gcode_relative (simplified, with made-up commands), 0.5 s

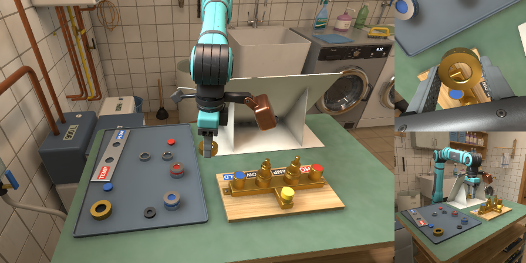R 695 -132 981, 0 -1 -100, -97 23 0, 51. Base. Camera 1201 -222 1392, -81 10 -58, 12 99 0

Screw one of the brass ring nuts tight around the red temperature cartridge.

G91 G1 X27.7 Y114.9 Z9.9 A0.4 B0.1 C59.0 S32.1
